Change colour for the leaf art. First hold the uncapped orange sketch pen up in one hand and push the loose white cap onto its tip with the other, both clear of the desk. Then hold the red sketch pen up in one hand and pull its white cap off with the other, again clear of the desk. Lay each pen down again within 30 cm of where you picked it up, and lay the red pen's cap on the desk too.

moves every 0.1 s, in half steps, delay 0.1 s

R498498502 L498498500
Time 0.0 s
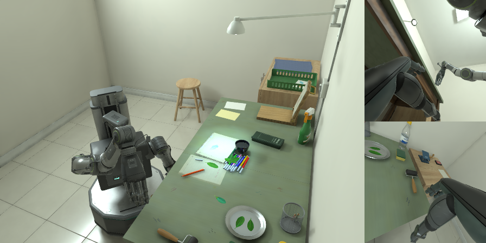C532 R444711453500600500536500407114t518487647i525624648m505625649r485625645l467623622e384720506 L458806563455466417448585492114t518513647i525376648m505376649r485375645l467377622e450876678

Rm500498500
Ri497500500m500477498r500488501l500497501
R496498500i495500500m500448482r500451492l502474508
Ri494500499m502438454r502431465l507437495
Rm503457450r503444438l509430461
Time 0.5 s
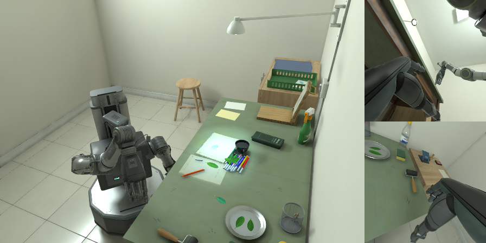C532 R444711453500600500536500407097t518487647i521623648m504581637r485587641l468603629e384719506 L458806563455466417448585492114t518513647i525376648m505376649r485375645l467377622e450876678

Ri498502499m502483467r503476447l506458446
Rl501490460
Rm500499493l500501486
Rm500500495r500500498
Rl501500498 Lm500502500
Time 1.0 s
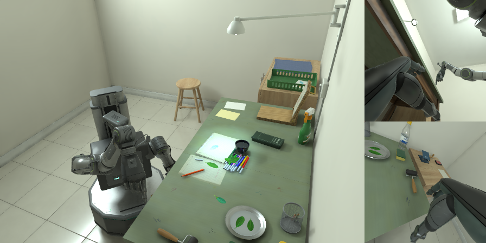C532 R444711453500600500536500407081t518487647i518621649m507552591r488547579l474545575e384719506 L458806563455466417448585492114t518513647i525376648m505376649r485375645l467377622e450876678

Li498500500m500523498r500512501l500503501
Rl501500498 Li495500500m500552482r500549492l502526508
Li494500500m502562455r502569465l507563495
Rl500501499 Lm503543450r503556438l508570461
Li498500500m502517467r503524447l505542446
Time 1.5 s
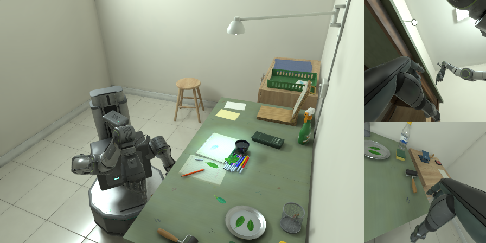C532 R444711453500600500536500407082t518487647i518621649m507552589r488547579l475545572e384719506 L458806563455466417448585492087t518513647i519376648m506440615r486441620l471430624e450876678

Rl500501499 Ll501510460
Lm500501493l500499484
Lm500500494r500500498
Rt500506501i500496500 L498506504502498498500t500497501i500503501l501499497
Rt500510501i500493500 L496522510504496496500t500494501i500506501
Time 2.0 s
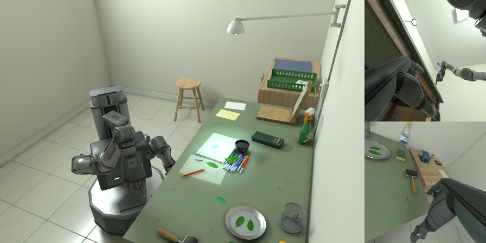C532 R444711453500600500536500407081t518487647i518621649m507552589r488547579l475547571e384719506 L458806563456466417448585492083t518513647i518376648m507448589r488453579l474454573e450876678

R498496502t500511501i500492500 L495538518506494496500t500491501i500509501
Rt500510500i500493499 L493546522508494494500t500490500i500509500
Rt500510500i500492500 L493540520508496494500t499490500i499509500
Rt500511500i500491500 L495524512t499490500i499510500
Rt500510496i500490495 Lt500490500i500510500
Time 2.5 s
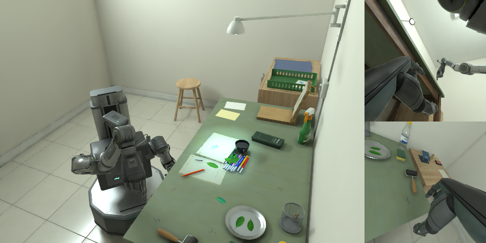C532 R444711453500600500536500407056t518505648i518606650m507552589r488547579l475547571e384719506 L458814567458471414452587495061t518498648i518391649m507448588r488453579l475454571e445872685

Rt500510489i500490489 Lt500491496i500510494
Rt500510484i500491485 Lt500490489i500510488
Ri501492486 Lt501490484i501509484
Rt501506491i501492492 Lt501493487i502509487
Rt501507495i501491496 Lt501494491i501509493
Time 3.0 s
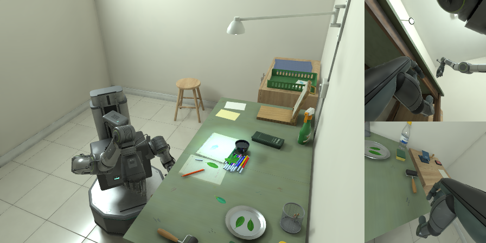C532 R444711453500600500536500407031t518521632i519588631m507552589r488547579l475547571e384719506 L457815567458472414452588495034t519480634i519409634m507448588r488453579l475454571e445871686

R496498502t501509497i501491499 L498496500t501492496i501509498
R494498502t501508499i501495500 Lt501490498i501505500
Rt501506500i501495500 Lt501492499i501505500
Rt500501500 Lt501495499i501505500
Rt500501500 Lt500500499
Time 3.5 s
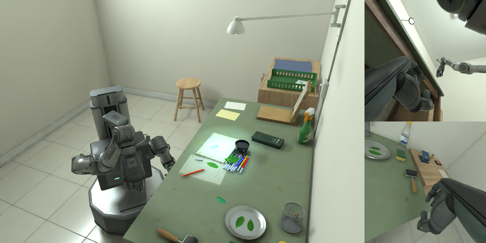C532 R443711453500600500536500407014t520533628i521578630m507552589r488547579l475547571e384719506 L457815567457472414452588495016t520468628i521421630m507448588r488453579l475454571e445871686

Rt501502500 Lt500499500
Rt501501500 Lt500498500
R498496502t500503498i500495498m500500498r500501499l500500499 L498496502t501496500
R498490502t500501500i500499500m500500499r500501500e500492502 L498490502t500499499i500503499r500499499l500500499e498494500
R498482502t500502499i500498499e500484500 L498484500t500501500i500501500r500499500l501500500e498486498
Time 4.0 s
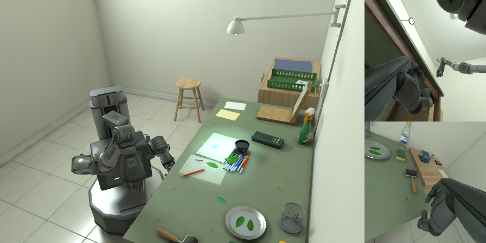C532 R443711454500600500536500407010t521535627i521574629m507552587r488548578l475547571e384719506 L457815567457472414452588495011t521465628i521424630m507448588r488453579l475454571e445871686

R498474500t500500501i500502501m500500501r500500501e500478498 L500476500t500501500i500501500l501500500e498476498
R498468500e500470498 L500468500t500499500i499499500e498470498
R498462500e500464500 L500460500e498462500
R498454502e500456500 L498452500500500500500t500499500e498456500
R496446502e500446504 L498446500e500450500
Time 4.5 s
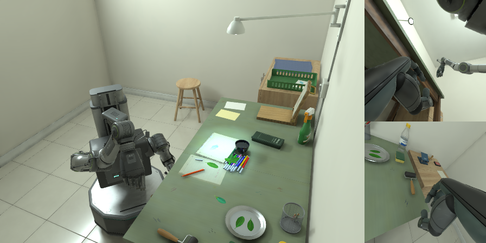C532 R444704453500600500536500407010t521536628i521576630m507551588r488548579l474547570e384714506 L457808567458472414452588495011t521465628i521424630m507448588r488452578l475454571e444866686

R496438502e498436510 L498440502e504448500
R496434500e497428516 L500436502e508448500
R498436502e499432512 L500438500e506448500
R498440502e500440506 L498442500e502448498
R498446500e502450498 L498446500e498448498
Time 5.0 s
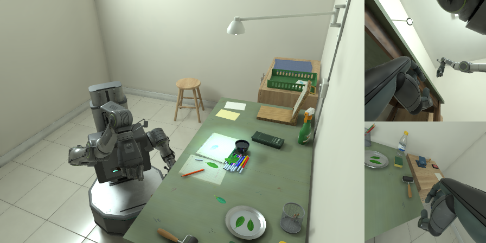C532 R443691454500600500537500407010t521535628i521576630m507551588r488548579l474547570e384699508 L457795567458472414452588495011t521464628i521424630m507448588r488452578l475454571e446854686

R498444500e500446500 L498444502e500448500
R498444502e500446502 L498444502e500448500
R498448502e502452498 L498448502e500448500
R496448502e500452498 L498448500e500450498
R496450500e502454496 L500450500e500450498
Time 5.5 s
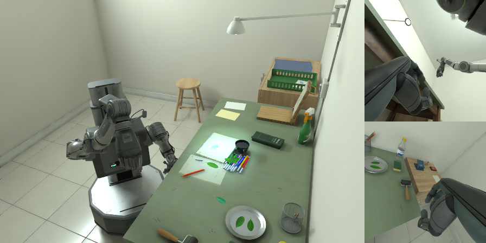C532 R444679454500600500537500407010t521535628i521576630m507551588r488548579l474547570e384687508 L457783567458472414452588495011t521464628i521424630m507448588r488452578l475454571e445842686

R496446500e500448500 L500446500e500450498
R496444502e500444502 L498444502e502448500
R498446502e500446502 L498446500e500450500
R498448502e502452500 L498448500e498450498
R498446500e500448500 L498446500e500450498
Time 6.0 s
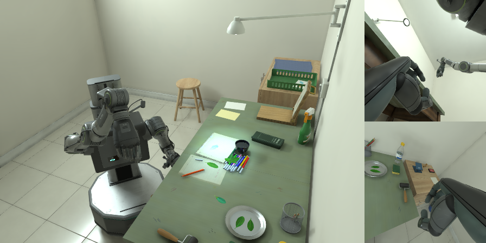C532 R444667454500600500536500407010t521535628i521576630m507551588r488548579l474547570e384676508 L457772567458472414452588495011t521464628i521424630m507448588r488452578l475454571e445831686

R496448500e500450498 L498446502e500448500
R496444502e500444504 L498444502e502448500
R496446502e500448500 L498446502e500450500
R498448502e500450500 L498448500e500450498
R496446502e500448502 L498446500e500450498
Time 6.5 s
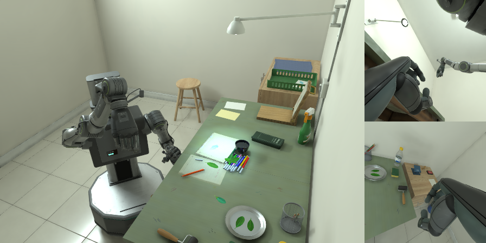C532 R444656454500600500537500407010t521535628i521576630m507551588r488548579l474547570e384664508 L457760567458472414452588495011t521464628i521424630m507448588r488452578l475454571e445819686

R496448500e500450500 L498448500e500450498
R496446502e500446502 L498446500e502450498
R496448502e500450500 L498448502e500450500
R498450502e502454498 L498450502e500450498
R498450502e502452498 L498450502e500450500
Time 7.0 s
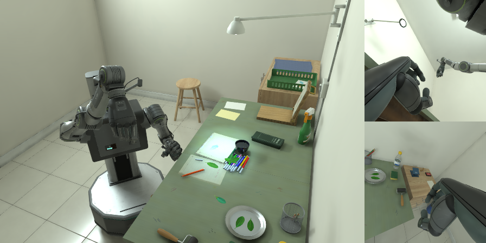C532 R444644453500600500536500407010t521535628i521576630m507551588r488548579l474547570e384653508 L457749567458472414452588495011t521464628i521424630m507448588r488452578l475454571e445808686

R496448500e500450500 L498448500e500450498
R496448500e500448500 L498446500e500450498
R496444502e500444504 L498444500e502450498
R496446502e500448500 L498446500e502450498
R496446502e500448500 L498448502e502450498
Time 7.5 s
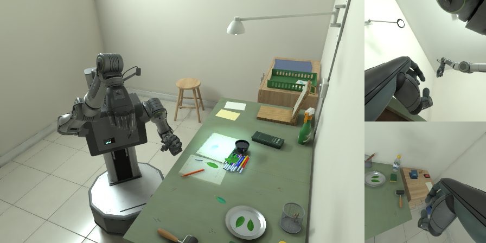C532 R444633453500600500536500407010t521535628i521576630m507551588r488548579l474547570e384642508 L457737567458472414452588495011t521464628i521424630m507448588r488452578l475454571e445796686

R496448502e500450500 L498448502e500450500
R496448502e500448502 L498446500e502450500
R496448502e500448502 L498446500e502450498
R496448502e500448502 L498448500e500450498
R496448502e500450500 L498448502e500450498
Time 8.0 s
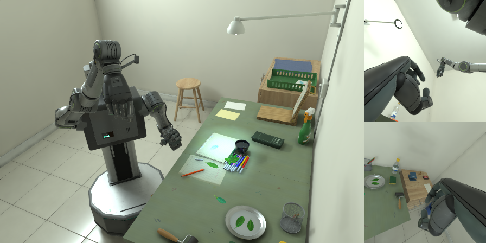C532 R444622453500600500536500407010t521535628i521576630m507551588r488548579l474547570e384630508 L457726567458472414452588495011t521464628i521424630m507448588r488452578l475454571e445785686

R496450502e502456496 L498452502e498450498
R496456502e503466488 L498456502e494450498
R496466500e503476486 L498464500e492456498
R496474500e504480490 L498472500e494468498
R496480500e502482498 L498482500e498480498
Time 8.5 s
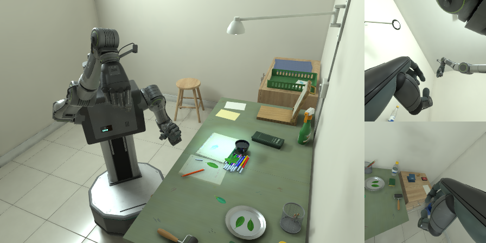C532 R444612453500600500536500407010t521535628i521576630m507551588r488548579l474547570e384621506 L457716567458472414452588495011t521464628i521424630m507448588r488452578l475454571e444774686

hold
hold
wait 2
R496496502 L498494500
R496490502e500492502 L498490500e502494498
R496482502e500484502 L498482502e502486498
